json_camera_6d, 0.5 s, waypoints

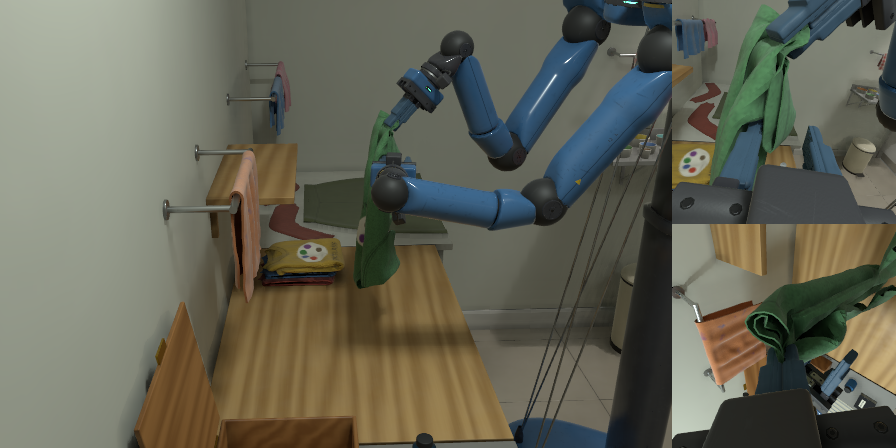R 129 -229 1562, -65 76 5, 68 55 49, 5. L 137 -138 1564, 13 -34 93, 99 4 -13, 42. Base. Camera 901, -1 -92 -38
{"right": {"position": [0.129, -0.229, 1.562], "rotation": [-0.343, -0.355, 0.870, 0.679, 0.546, 0.490], "gripper": 0.005}, "left": {"position": [0.137, -0.138, 1.564], "rotation": [-0.003, -0.938, -0.346, 0.991, 0.044, -0.127], "gripper": 0.042}, "base": [0.000, 0.000, 0.000]}

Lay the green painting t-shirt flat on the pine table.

{"right": {"position": [0.129, -0.229, 1.561], "rotation": [-0.341, -0.353, 0.871, 0.680, 0.547, 0.488], "gripper": 0.002}, "left": {"position": [0.133, -0.141, 1.565], "rotation": [-0.003, -0.938, -0.346, 0.991, 0.044, -0.127], "gripper": 0.021}, "base": [0.000, 0.000, 0.000]}
